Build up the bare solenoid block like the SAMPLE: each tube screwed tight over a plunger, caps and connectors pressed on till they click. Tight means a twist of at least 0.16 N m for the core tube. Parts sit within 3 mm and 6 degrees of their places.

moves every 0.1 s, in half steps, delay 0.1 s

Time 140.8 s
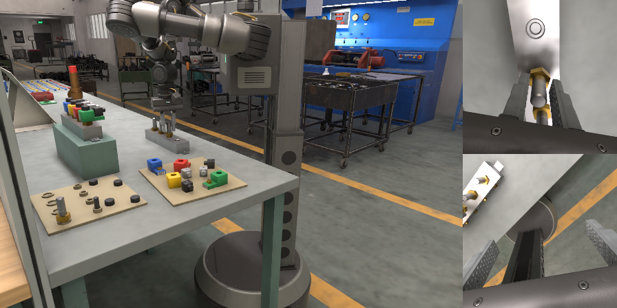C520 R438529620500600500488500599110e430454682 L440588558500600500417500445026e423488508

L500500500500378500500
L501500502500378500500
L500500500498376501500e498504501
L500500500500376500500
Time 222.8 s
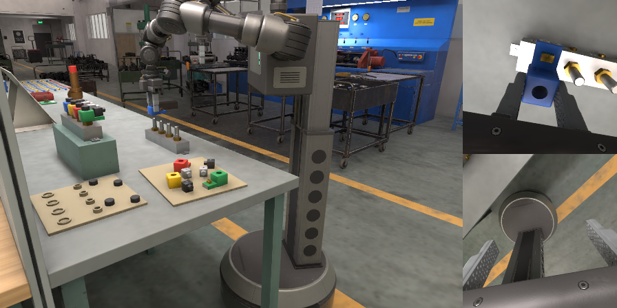C520 R469529624500600500488500599110e462454686 L421573582500600501562501422035e456485533

L499522498
L499518498
L499522498
L500530500
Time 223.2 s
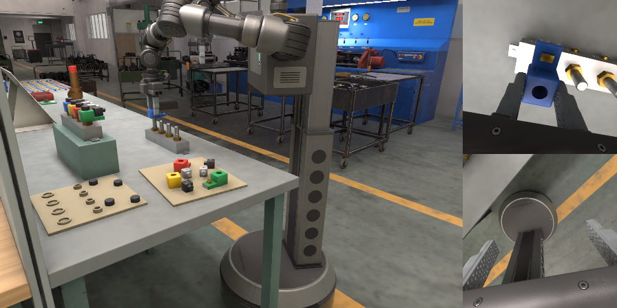C520 R469529624500600500488500599110e462454686 L421577581500600500563500422035e456487534

L500536500
L500538500
L500532500
L500522500
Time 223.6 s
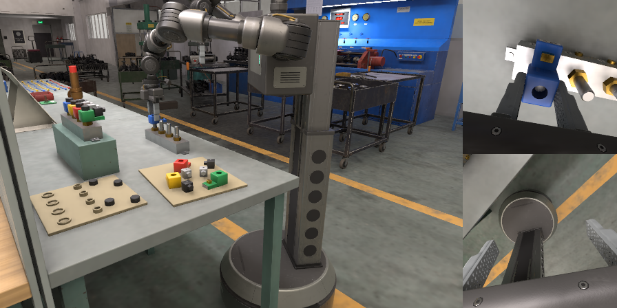C520 R469529624500600500488500599110e462454686 L421585581500600500563500422035e455493535

L500512500
L500508500
hold
hold
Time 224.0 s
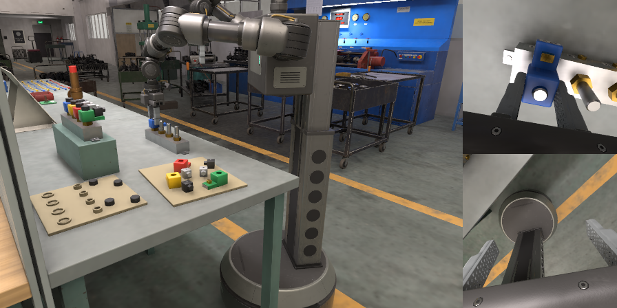C520 R469529624500600500488500599110e462454686 L421587582500600500563500422035e455495535

hold
L500500500500500500511
hold
hold
hold
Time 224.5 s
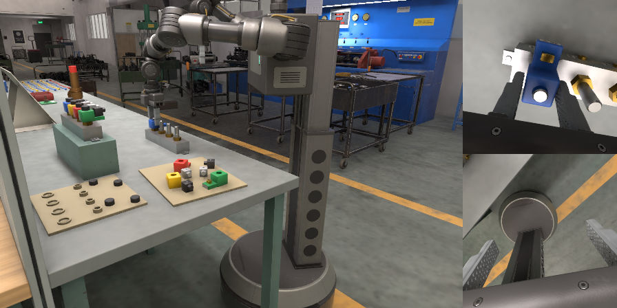C520 R469529624500600500488500599110e462454686 L421587582500600500563500422046e455495535

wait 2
L502496499
L502484499
L499470498500500500494
L502454495500504500500
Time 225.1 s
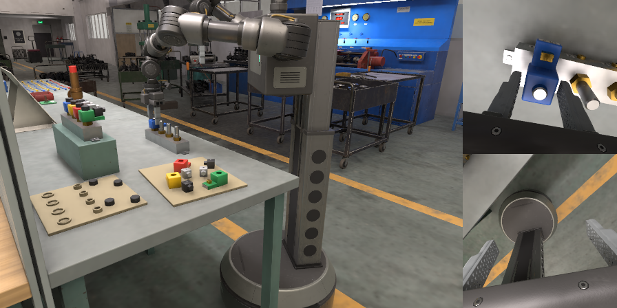C520 R469529624500600500488500599110e462454686 L421585581500600500563500422046e455493535

L510448487500508500500
L525458466500512500500
L542480442500516500500e500466425
L557494421502520499500
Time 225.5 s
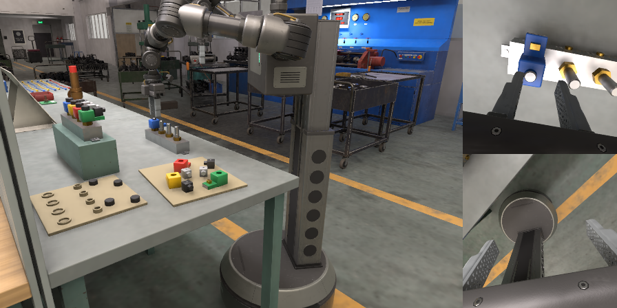C520 R469529624500600500488500599110e462454686 L425577576499600500557500418040e455486526

L569498408501522497500
L573500402499522498500
L574500401499520498500
L573500402500520500500
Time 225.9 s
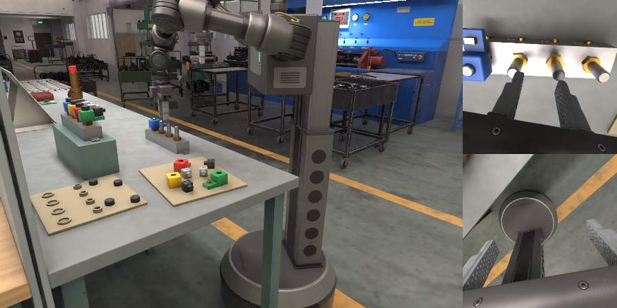C520 R469529624500600500488500599110e462454686 L439577557499600500544500410040e457483504

L573500402499520498500
L574502399499522498500e533486400
L572504400499520498500
L573512402499520498500
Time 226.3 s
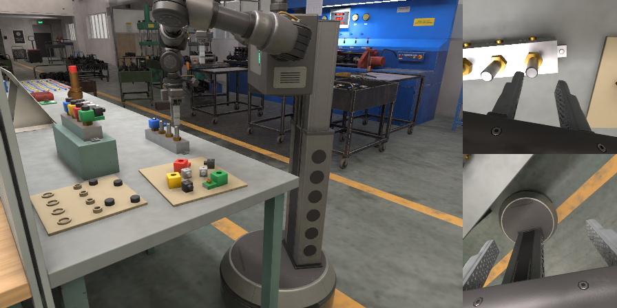C520 R469529624500600500488500599110e462454686 L451577540500600500533500406040e461481489

L572522404499520498500
L572530404500522500500
L570532405500522500500
L570532405499520498500e558526414
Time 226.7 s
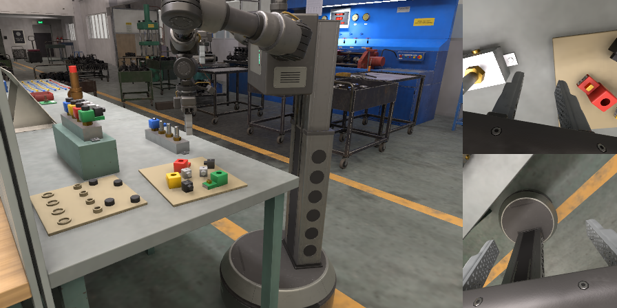C520 R469529624500600500488500599110e462454686 L467582519499600501517501401040e472485465

L570530407499520498500
L566528411500520500500
L562526419500520500500
L546520438498520501500
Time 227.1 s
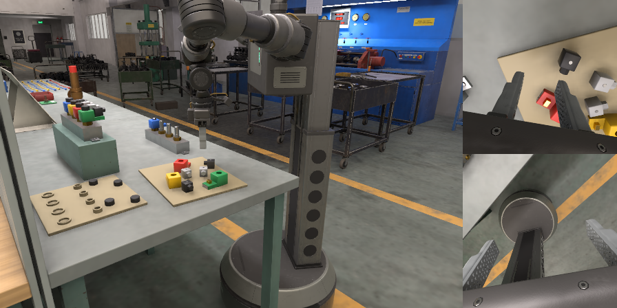C520 R469529624500600500488500599110e462454686 L478587504500600501505501400040e483489452

L531514459497520499500
L512506482
L502502495500506500500
hold
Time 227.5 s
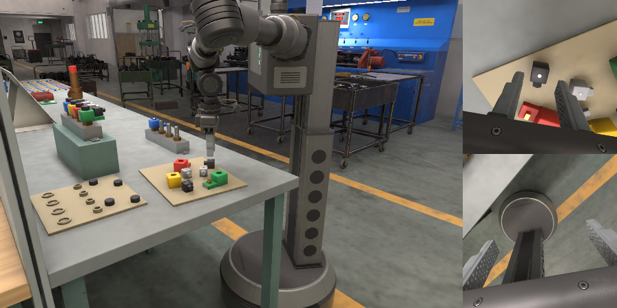C520 R469529624500600500488500599110e462454686 L484590496500600500494500400040e492494443

L500500500500500500500
hold
L500506500500498500500
L498516501500494500500
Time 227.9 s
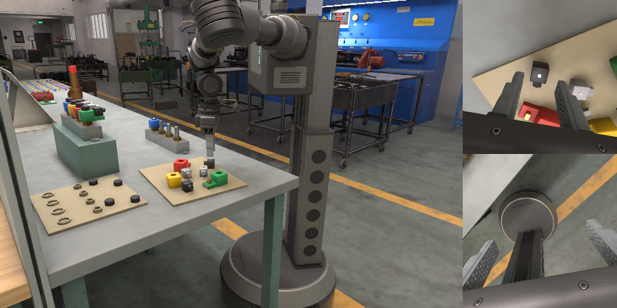C520 R469529624500600500488500599110e462454686 L484590496500600500494500400040e492494443

L500530500500494500500
L500542500500496500500
L500544500
L500534500e490518506
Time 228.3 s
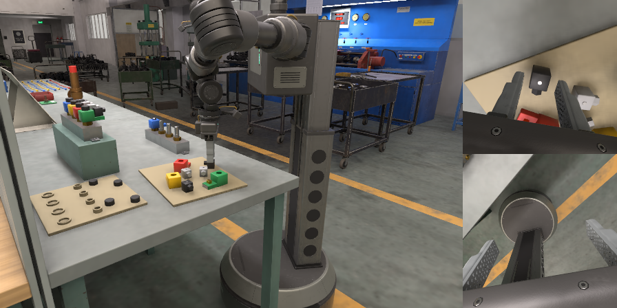C520 R469529624500600500488500599110e462454686 L483596496500600500497500400040e491498443

L500518500e493508505
L501506502
hold
hold
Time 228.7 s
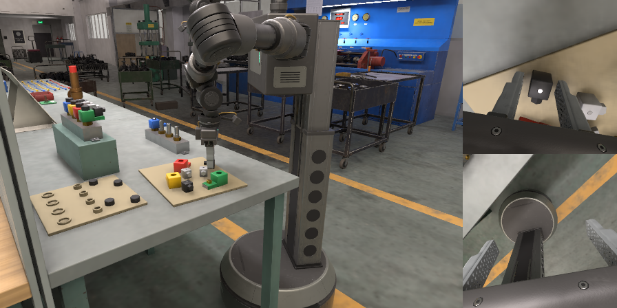C520 R469529624500600500488500599110e462454686 L483600496500600500497500400040e490501444

L499500498500500500460
hold
hold
hold
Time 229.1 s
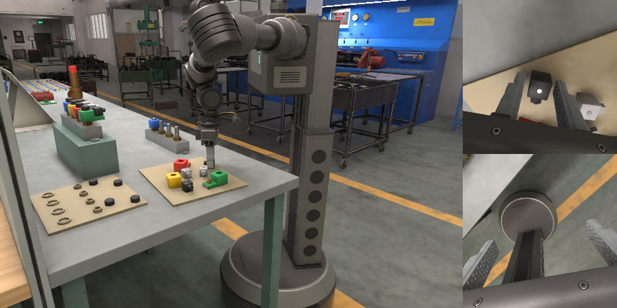C520 R469529624500600500488500599110e462454686 L483600496500600500497500400024e490501444

hold
hold
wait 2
L501486502
L500472504500502500500
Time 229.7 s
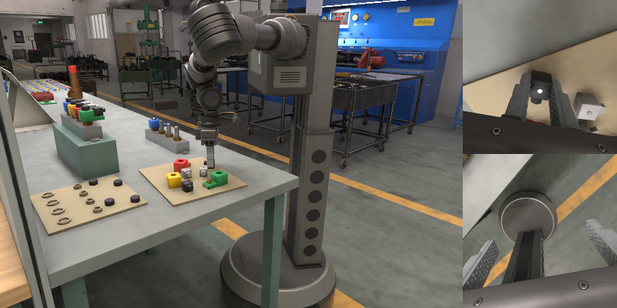C520 R469529624500600500488500599110e462454686 L483600496500600500497500400023e490501444

L490462517500514500500
L478458537500530500500
L462458561500544500500
L450458580500552500500
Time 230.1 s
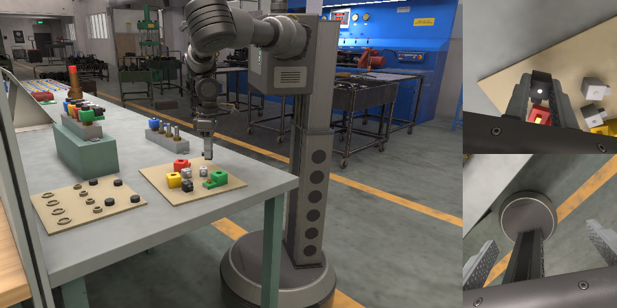C520 R469529624500600500488500599110e462454686 L480591502500600500480500402023e484494449

L444458591500560500500e423456593
L445460593500564500500
L445460593500568500500
L444460591500572500500
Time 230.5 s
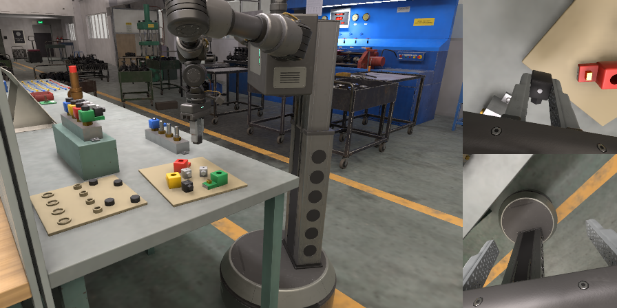C520 R469529624500600500488500599110e462454686 L470584518500600500446500416023e473488463

L442458592500576500500
L443460594500578500500
L442470597502580499500e466472593
L440480597502580499500
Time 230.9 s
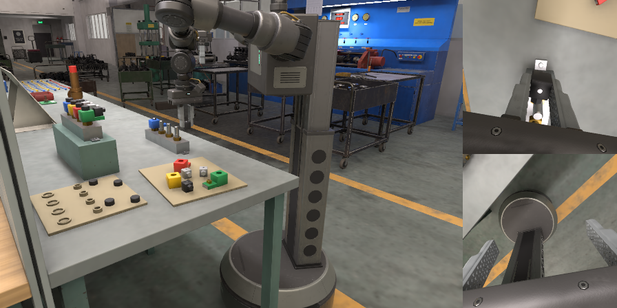C520 R469529624500600500488500599110e462454686 L459576537500600499411500453023e464482480

L440490597501582502500
L440498597501580502500
L440500597501578502500
L439500600500576500500
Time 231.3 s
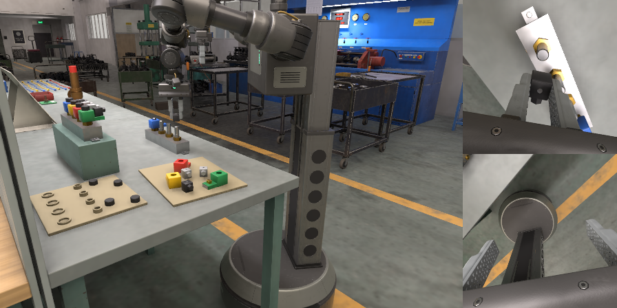C520 R469529624500600500488500599110e462454686 L446575558500600500401500513023e457479505

L439500600500572500500
L440500597501568502500
L442500592501564502500
L449500583501560502500
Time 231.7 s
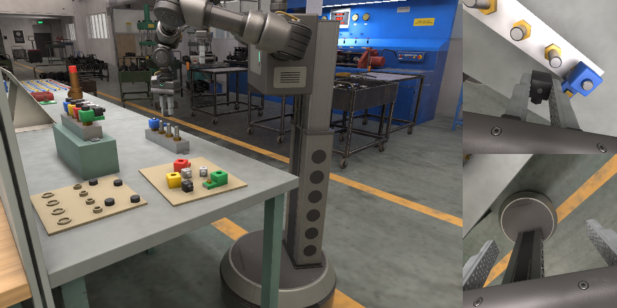C520 R469529624500600500488500599110e462454686 L434575577500600500417501556023e456479526

L463502562501550502500
L475504540501542502500
L488504518500526500500
hold
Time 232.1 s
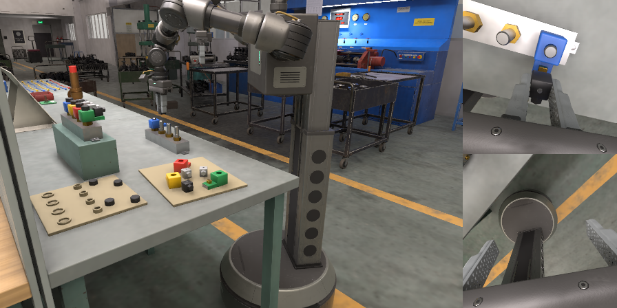C520 R469529624500600500488500599110e462454686 L428575587500600499437500578023e458480538

hold
hold
hold
L500516500
L499532498
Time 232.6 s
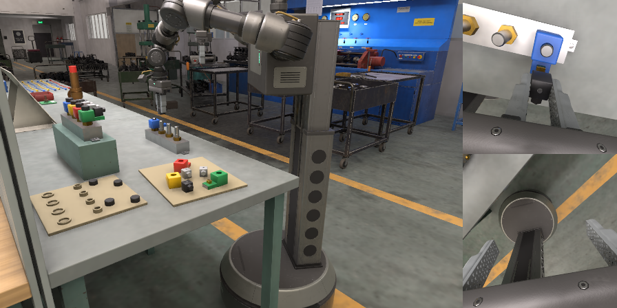C520 R469529624500600500488500599110e462454686 L428576587500600500438500578023e458481538

L499538498500498500500
L499532498
L500526500
L500520500
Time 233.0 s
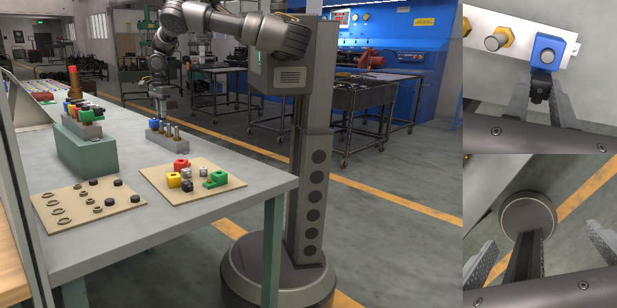C520 R469529624500600500488500599110e462454686 L428582587500600499437501578023e457484539

L500516500
L500518500501500502500
L499518498
L499520498
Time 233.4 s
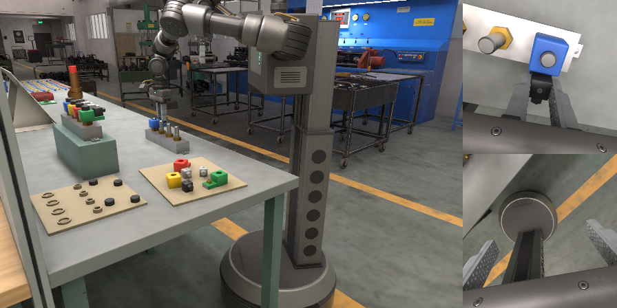C520 R469529624500600500488500599110e462454686 L428585587500600500437500578023e457487539

hold
hold
L500504500
L500498500
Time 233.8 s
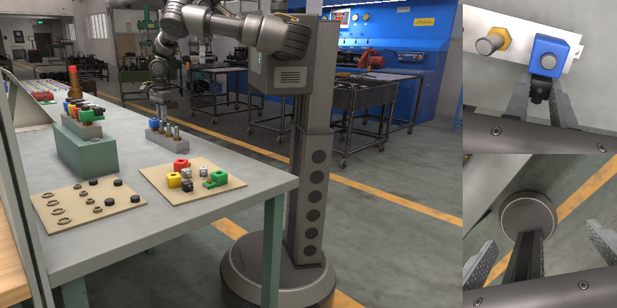C520 R469529624500600500488500599110e462454686 L428586587499600500437500578023e457487539

hold
hold
L500498500
hold
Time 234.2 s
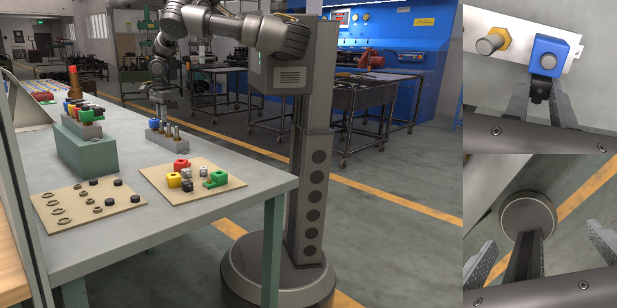C520 R469529624500600500488500599110e462454686 L428586587500600500437500578023e457487539

hold
hold
L501498497500500500511
hold
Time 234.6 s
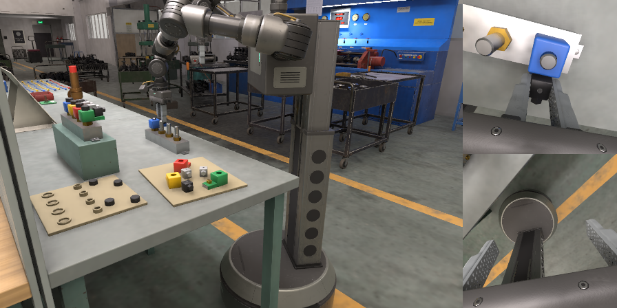C520 R469529624500600500488500599110e462454686 L428586587500600500437500578023e457487539

L500498500
hold
hold
hold
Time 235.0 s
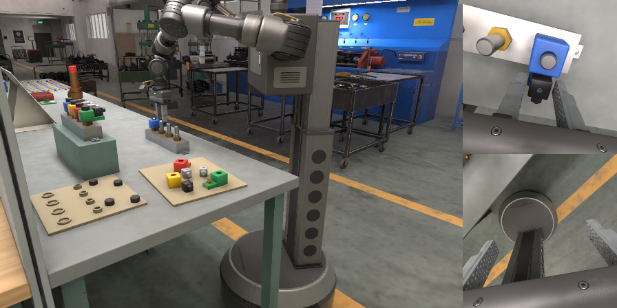C520 R469529624500600500488500599110e462454686 L428585587500600500437500578034e457487539

L502494499
L502480499
L502466495500496500506
L504456488500490500500
L508460467500480500500
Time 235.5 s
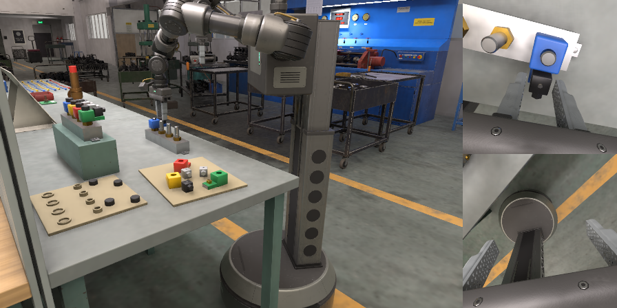C520 R469529624500600500488500599110e462454686 L428582587500600500436500577034e457485538

L516476438500470500500
L522492409499462498500
L524500393502456499500e497490396
L525500384502450499500
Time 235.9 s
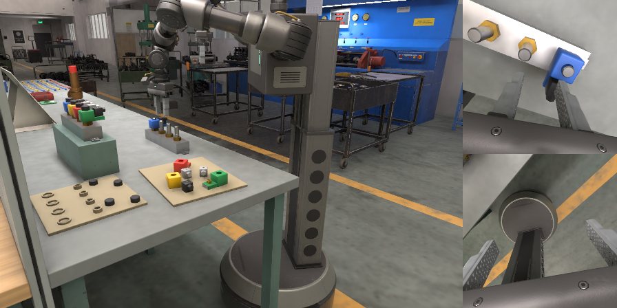C520 R469529624500600500488500599110e462454686 L431577574500600500421500562040e456480521

L524500383500446500500
L522502383499442498500
L520506382499440498500
L515508382499438498500
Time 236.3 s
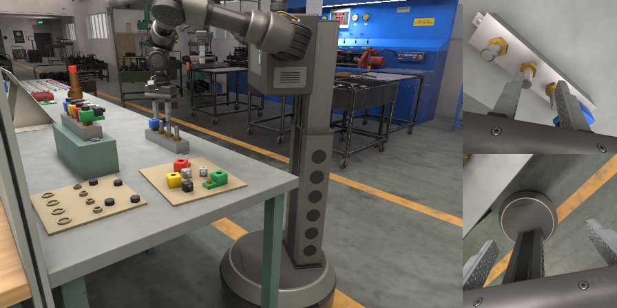C520 R469529624500600500488500599110e462454686 L435577554500600500406499533040e458479503

L512512381500436500500
L509514382500434500500
L505516384500434500500
L501516383499434498500
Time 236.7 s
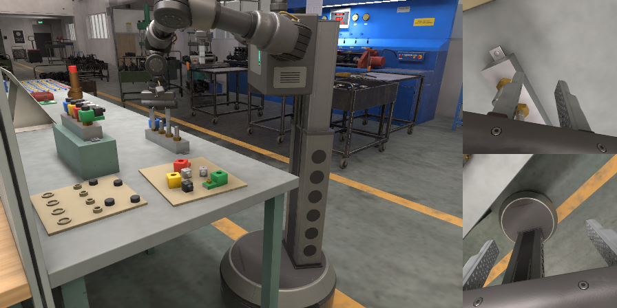C520 R469529624500600500488500599110e462454686 L438579528500600501401500485040e465483477

L496518383499434498500e543514420
L490518383500434500500
L485518383498436501500
L480518385498438501500
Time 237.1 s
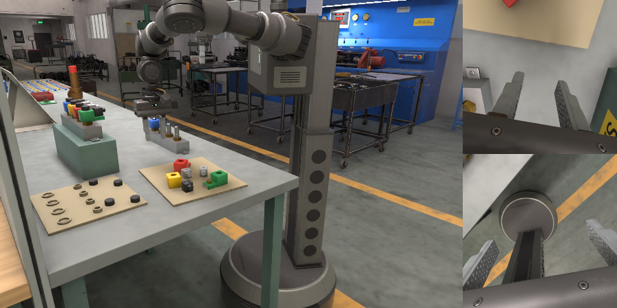C520 R469529624500600500488500599110e462454686 L437582508500600501415501448040e472486465

L472518386498440501500
L464520389500442500500
L458522394500446500500
L451520399500448500500
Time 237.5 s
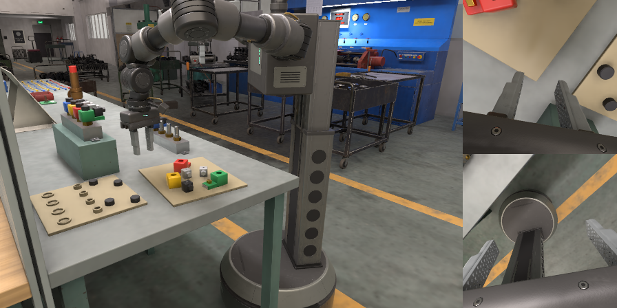C520 R469529624500600500488500599110e462454686 L431587482500600501447501415040e479492455

L446520409498452501500
L449516428498458501500
L462512453498464501500
L477506475498474501500
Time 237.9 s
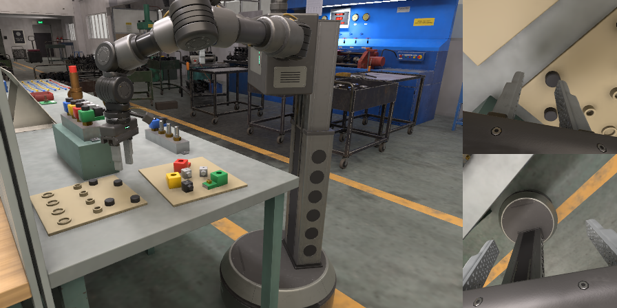C520 R469529624500600500488500599110e462454686 L421590466501600501476501403040e476497457

L490502491
hold
hold
hold
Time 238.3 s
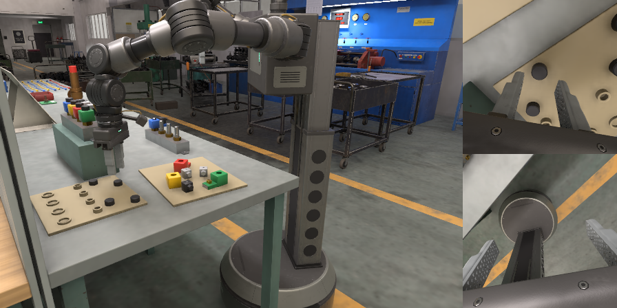C520 R469529624500600500488500599110e462454686 L419591464500600500485500401040e475498458

L500510500
L498524501
L501540502
L501546502
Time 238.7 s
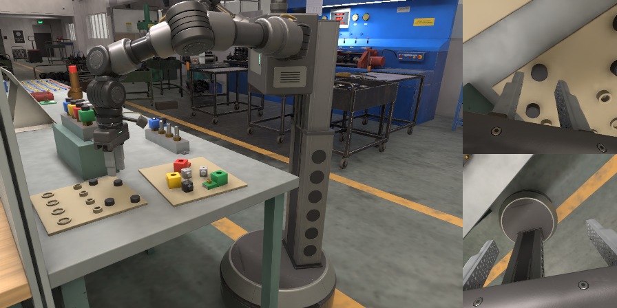C520 R469529624500600500488500599110e462454686 L419593464500600500485500401040e475499458

L500538500
L500524500
L500510500
hold
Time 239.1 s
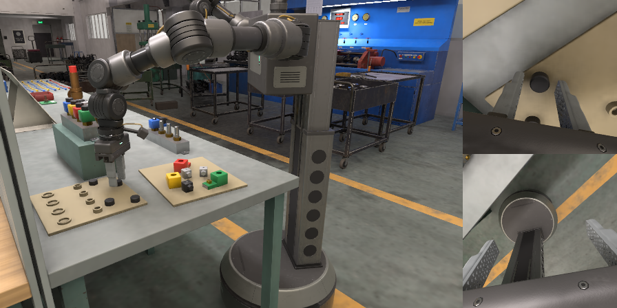C520 R469529624500600500488500599110e462454686 L419600464500600500485500401040e474503459

L500500500
L500500500501498502460
hold
L500500500500500500500
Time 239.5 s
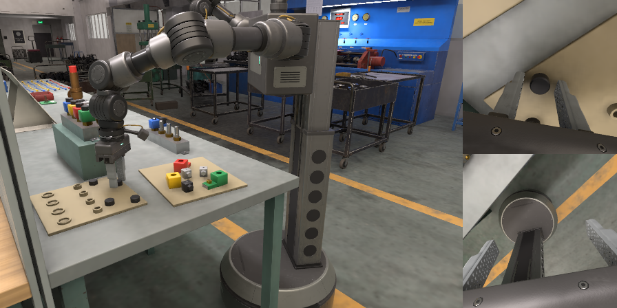C520 R469529624500600500488500599110e462454686 L419601464500600500485500401024e474504459

hold
hold
hold
L501486502
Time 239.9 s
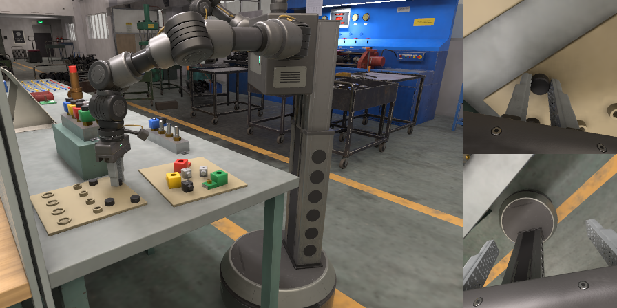C520 R469529624500600500488500599110e462454686 L419601464500600500485500401023e474504459

L504472505
L513462516500494500500e512468487
L527464534500490500500
L542466563500488500500
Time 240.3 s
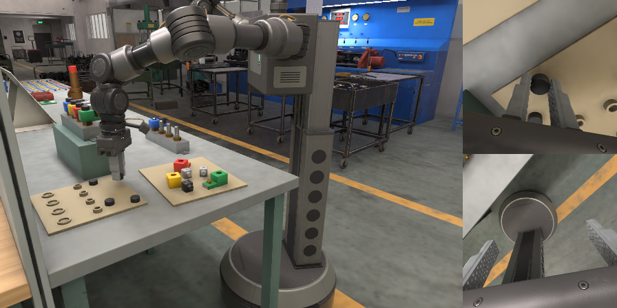C520 R469529624500600500488500599110e462454686 L421595467500600500488500401023e476499457

L551470585500488500500
L553474599502488499500
L548474608502488499500
L538476612501488497500
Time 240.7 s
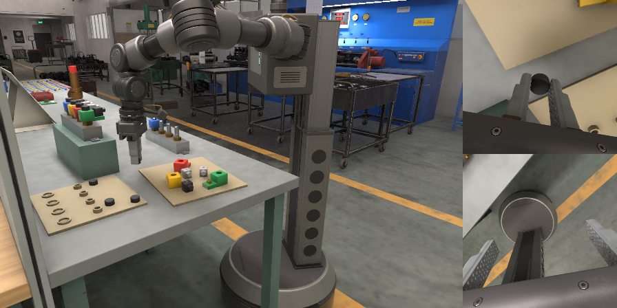C520 R469529624500600500488500599110e462454686 L431589485499600500496500400023e478496455

L529476615499488498500e468484539
L520478619501488497500e458478556
L513476618502488499500e454468568
L506476618502488499500e451470578
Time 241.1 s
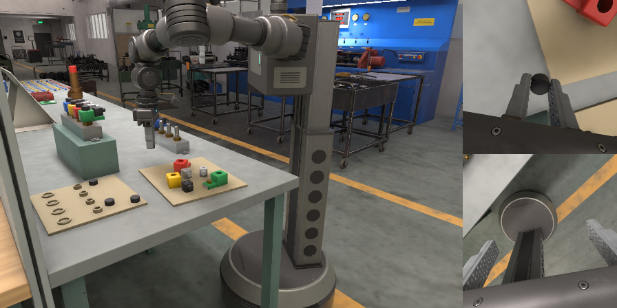C520 R469529624500600500488500599110e462454686 L435585505500600500504500400023e473494461

L501478620500488500500e452476584
L495480621500488500500
L488480619500488500500e457480597
L482480617502486499500e463470606
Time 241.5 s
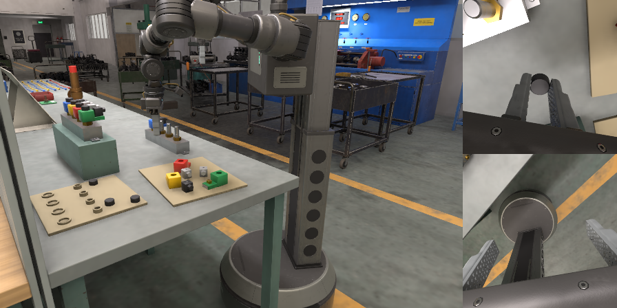C520 R469529624500600500488500599110e462454686 L435581528500600500512500401023e464489477

L480480618500488500500
L477480615500488500500
L473482614500488500500
L466486615501488502500
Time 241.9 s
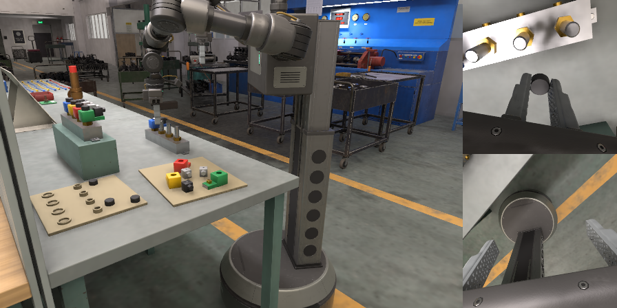C520 R469529624500600500488500599110e462454686 L430577554500600500522500402023e456485504

L466490613501488502500
L465492607501488502500
L467494600500488500500
L474498575500488500500
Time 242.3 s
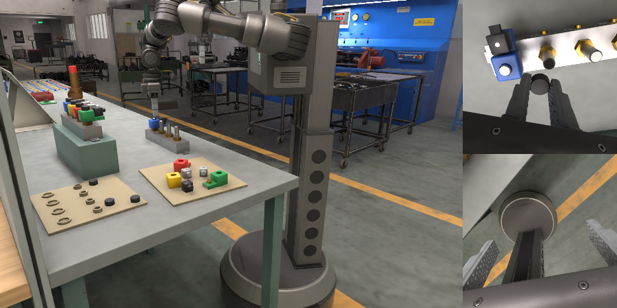C520 R469529624500600500488500599110e462454686 L424575575500600500530499405023e455486526

L481500549501488502500
L491500521501492502500
hold
hold
